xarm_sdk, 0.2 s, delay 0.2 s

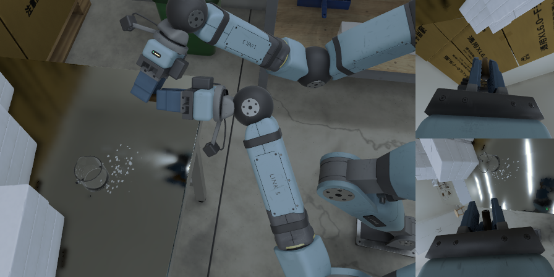R 705 -59 951, 44 61 -66, -7 -71 -70, 27. L 662 -49 946, 100 -3 -9, 9 71 70, 16. Camera 475 363 1550, 13 -48 -87, -98 -17 -5
right.set_servo_cartesian([705.2, -59.2, 951.1, -133.1, -15.4, -21.6])
right.set_gripper_position(242)
left.set_servo_cartesian([662.4, -49.4, 946.2, 97.6, 45.0, 93.5])
left.set_gripper_position(148)

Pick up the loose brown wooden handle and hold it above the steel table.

right.set_servo_cartesian([702.2, -62.3, 955.1, -133.1, -15.4, -21.6])
right.set_gripper_position(393)
left.set_servo_cartesian([655.3, -48.6, 947.2, 97.5, 44.9, 93.5])
left.set_gripper_position(99)
